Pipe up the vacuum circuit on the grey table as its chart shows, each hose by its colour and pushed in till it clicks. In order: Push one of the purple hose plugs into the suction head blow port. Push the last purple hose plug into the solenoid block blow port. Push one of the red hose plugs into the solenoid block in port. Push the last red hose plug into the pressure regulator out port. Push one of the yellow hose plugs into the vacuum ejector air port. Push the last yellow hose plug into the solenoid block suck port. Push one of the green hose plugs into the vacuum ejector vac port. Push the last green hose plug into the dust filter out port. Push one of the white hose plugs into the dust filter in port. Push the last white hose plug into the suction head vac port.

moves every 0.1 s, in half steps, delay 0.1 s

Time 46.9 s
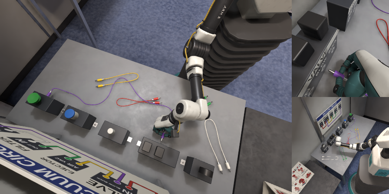C569 R521668268516586451411534530002t519534606i519557608m507545563r489543556l478542551e559624363

R497492492511496495500
R497494492
R498494494
R500496496
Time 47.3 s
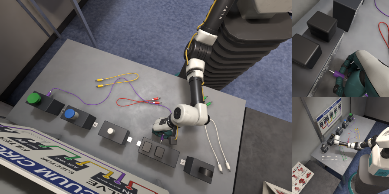C569 R520668266520588457411534530002t519534606i519557608m507545563r489543556l478542551e558621357

R500496496
R498496494
R498496494
R498496494
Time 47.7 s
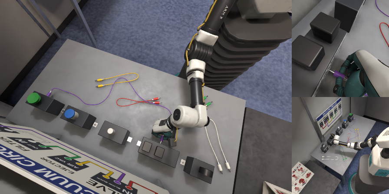C569 R519668265520588457411534530002t519534606i519557608m507545563r489543556l478542551e559620356

R500494496t500506498
R501494497
Rt500507497i502491495
Rt501509496i502490494
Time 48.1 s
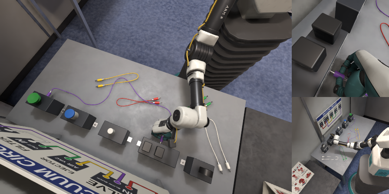C569 R519668265520588457411534530002t518534606i518557608m507545563r489543556l478542551e559619355

Rt501510495i502489493
R502494496t502517490i503483488m500500501r500500501
R501492494500502500500t503524484i506477482
R502492492500504500500t503525484i506476481
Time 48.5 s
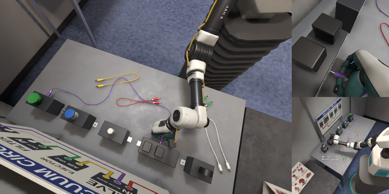C569 R519668264520588458411534530001t518534606i519557608m507545563r490543556l478542551e559619355

R501492487500506500500r500500499
R501492483500504500500i506475480m500500499
R499490479
R500490481
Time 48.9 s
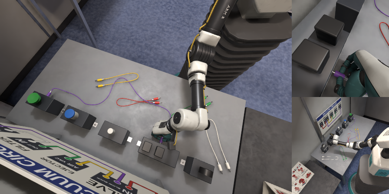C569 R519668263519589458412534533001t517535606i518557609m507545563r490543556l478542551e560618352

R498488478
R498488475
R499488472
R501488471t505524483i506475480
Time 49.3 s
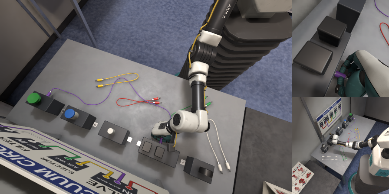C569 R518668262519589458412534534000t515536606i518558609m507545563r490543556l478542551e560616350

R501488471
R502492484
R498496497
R499498506
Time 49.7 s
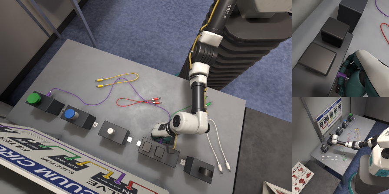C569 R518668261519589458412534534000t515536605i518558609m507545563r490543556l478542551e560615348

R502498511
R505498511
hold
hold
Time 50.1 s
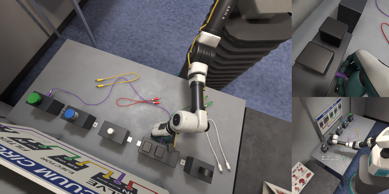C569 R518668261519588457412534533000t516536606i518558609m507545563r490543556l478542551e560617351

hold
R504498502t502513493i503486492
R502496499t499500500i500499500
R502496499t500498500i500502500
R502498499497500499500t500496500i500504500
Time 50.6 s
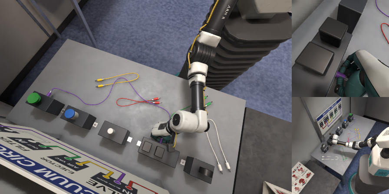C569 R518668261519589458412534533002t516535606i518558609m507545563r490543556l478542551e560617350

R503498501t500493501i499508499m500499503r500499502l500499501
R502494503t501492502i499508499m500499507r500500504l500500503
R502480511t501497500i499504499m499499508r500499504l500499503
R502466522t501501499m499500506r500498506l501498506
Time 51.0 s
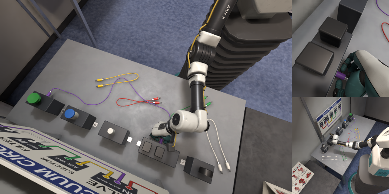C569 R518667261519588457412535532013t516527608i517566608m507544567r490543559l478541553e560617351

R507450536501492502500i500498500m500500505r500498505
R509446547502482503500r500500503l500500503
R497460547502462506500m500500502r500500502l500500502
R479482545502444506500m500500501r500500502
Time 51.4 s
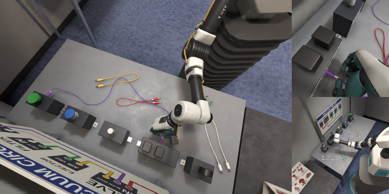C569 R519659268521589459409533526010t517529606i517565608m507543573r490541564l478540558e556620357

R467496540500434507500
R464498540499432506500
R467496540499432503500
R467494545500430500500
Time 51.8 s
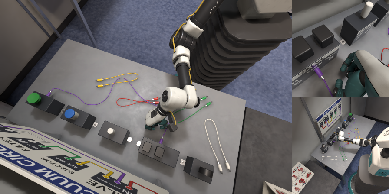C569 R513659276532590470406529485010t517529606i517565608m506543574r490541566l478539559e543620371

R470494546500432500500
R472496549500432500500
R476496551499432498500
R477496553499430498500
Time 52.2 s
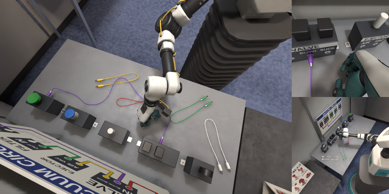C569 R507659286542590488422529445010t517529606i517565608m507543574r490541566l478539559e526611384

R479496556498432501500
R480498558497432502500
R483498563492432503500
R486500564489434505500
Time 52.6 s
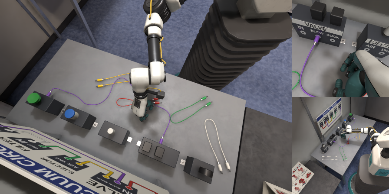C569 R503659297543590507455528415010t517529606i517565608m507543574r490541566l478539559e512595393

R489506561483438506500
R492514558477444505500
R493518552475450502500
R494518549474456500500
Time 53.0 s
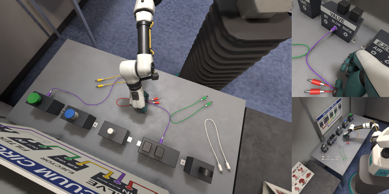C569 R500661309535593512492515402010t517529606i517565608m507543574r490541566l478539559e504577396

R497514540476462499500
R499510529480472499500
R504504517487482499500
hold
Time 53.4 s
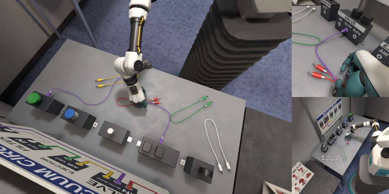C569 R499665315534594506515501401010t517529606i517565608m507543574r490541566l478539559e503573396

hold
hold
R504498502500498500500
R515510509500496500500
R527522516501494502500
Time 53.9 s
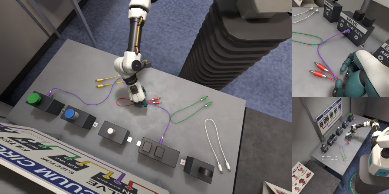C569 R499665316534594505517499401010t517529606i517565608m507543574r490541566l478539559e503574396

R535534518501494502500
R531538516
R523536509500498500500
R510528505
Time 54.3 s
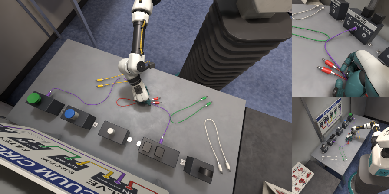C569 R504671319533594507521500402010t517529606i517565608m507543574r490541566l478539559e505579399

R506522501
R503514501
R503506501
R503502501
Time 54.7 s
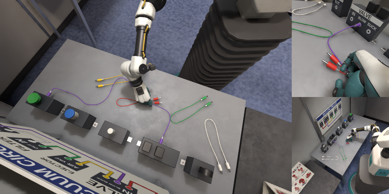C569 R505676320533594507521500402010t517529606i518565608m507543574r490541566l478539559e508586400

hold
hold
hold
hold
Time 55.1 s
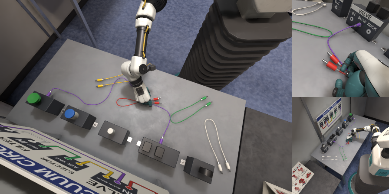C569 R505676319533594506521499402010t517529606i518564607m507543574r490541566l478539559e508587400

R502500503t500503501i500497501
R502498503t500505500i500496500
Ri500495500
Ri501495500
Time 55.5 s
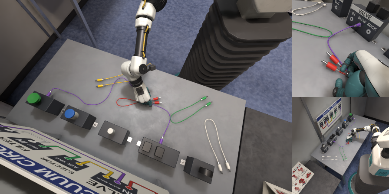C569 R505676320533594506521499402007t517531607i518563608m507543574r490541566l478539559e508586400

R503496508502496499500t500502500i500495500
R500494514502492499500i500495500
R498492523501486502500t500497500i500495500
R497490525501480502500t500496500i501495500
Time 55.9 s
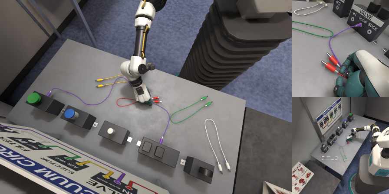C569 R505676321534594508523500403001t517535606i518558608m507543574r490541566l478539559e507586400

R498490530500472500500i501495500
R496492531500466500500i501495499
R497494533500464500500i500495499
R497496533500464500500i500495499
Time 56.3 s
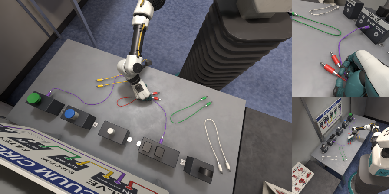C569 R504675326531594513540500408002t517531606i519553608m507543574r490541566l478539559e507584399

R498496527502468499500t500501500i500499500l501500500
R500496522502474499500t501507498i501496498m500500499r500500499l501500499
R500500514501484502500t500505500i500498499m500500501r500499500l501500500
R501504509501490502500t500504500
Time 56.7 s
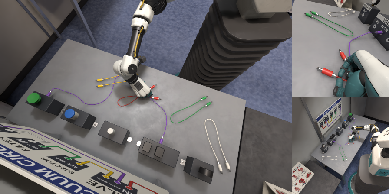C569 R503675332528594520558500419000t517533606i520549607m507543574r490541566l479539559e508587397

Rt500504501m500500501r500500501l500500501
R504500502t500505500
Rt500506500
Rt500506499
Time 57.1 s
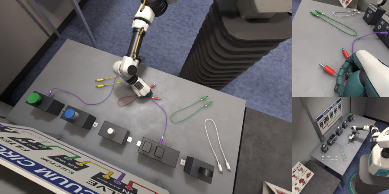C569 R503676333527594521562500422000t517537607i520548607m507543575r490540566l479539560e509589397

Rt500502499
Rt501507496i501494496m500500498r500500498l500500499
Rt502512492i503489492m500500497r500500497l500500497
Rt502513492i502489492r500500498l501500498
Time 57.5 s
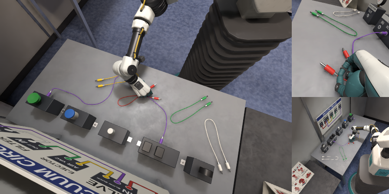C569 R502676333527594521562500421000t517539607i520549607m507543574r490540566l479539560e509589397

Rt500506496i500496495m500500499
Rt500495499i499511500m500500501r500500501l500500501
Rt500487500i497519500m500500502r500500502l500500502
Rt500486501i497520501
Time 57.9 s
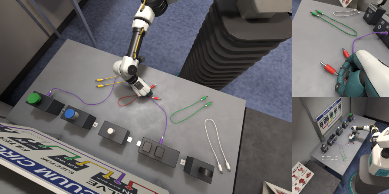C569 R502676333527594521562500421000t517539606i520550606m507543572r490540564l479539558e509589397

Rt500489502i498514501
Rt500496500i499509502
hold
hold
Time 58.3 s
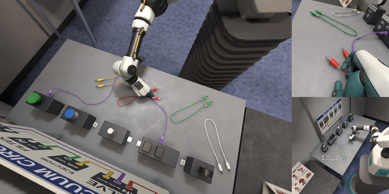C569 R502676333527594521562500421016t517525607i517569607m507543574r490540566l479539559e509589397

hold
R502498499i499503502
R502496499i499502502
R502492499
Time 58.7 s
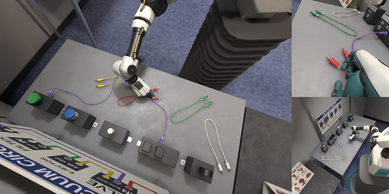C569 R502676333527594521562500421017t517525607i517570607m507543574r490540566l479539559e509589397

R503482501
R503466498i499500501
R498446489503504501500i500498500
R493436474505510504500i501497499
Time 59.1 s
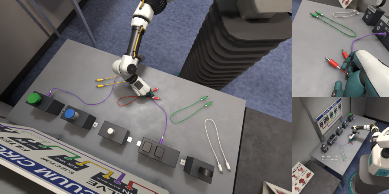C569 R502673333527594521562500421018t517525607i516572609m507543574r490540566l479539559e507585397

R485442443509522506500
R484456420509534506500
R504476429504540502500
R526494455496538498500
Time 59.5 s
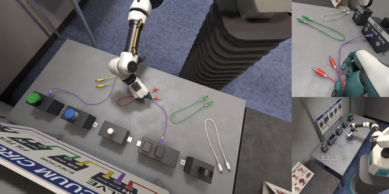C569 R500663324526594522551506414016t517525607i517569608m507543574r490540566l479539559e505579395

R536506482491530497500
R531510497488520496500
R520508501492510498500
R508502502
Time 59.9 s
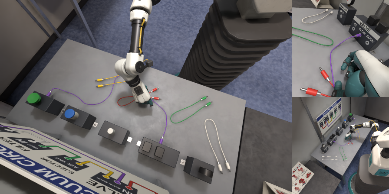C569 R505664317532594513532502405016t517525607i517569608m507543574r490540566l479539559e504575396

hold
hold
R520510501500496500500
R535522503500492500500
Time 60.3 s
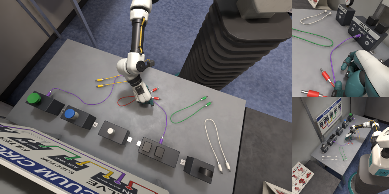C569 R505664317532594510531500405016t517525607i517569608m507543574r490540566l479539559e503574396

R545536507500490500500
R538540507500490500500
R527538504
R513530499
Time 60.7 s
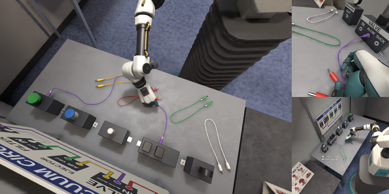C569 R512671319532594512536500407016t517525607i517569608m507543574r490540566l479539559e507584399

R504522500
R503516501
hold
hold
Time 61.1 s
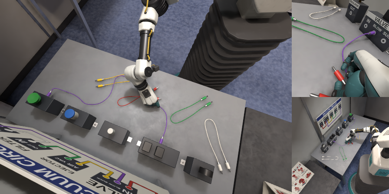C569 R513676319532594513537500407016t517525607i517569608m507543574r490540566l479539559e510591399

Ri499500500
hold
hold
hold
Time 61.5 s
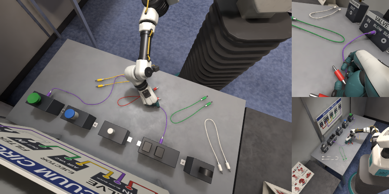C569 R513676319532594513537500407016t517525606i517569608m507543574r490540566l479539559e510592399

Rt499499500
Rt500505500i501495500
hold
Rt500504500
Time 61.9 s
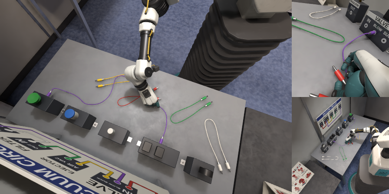C569 R513676319532594513537500407016t517525606i517568608m507543574r490540566l479539559e510592399

Rt500502500i500495500
Ri500495500
Rt499497500i500495500
Ri501495500
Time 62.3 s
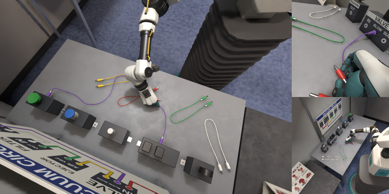C569 R513676318532594512537500407009t518529606i518563608m507543574r490540566l479539559e510592399

Ri501495500
Ri501495500
Ri500495500
Ri500495500
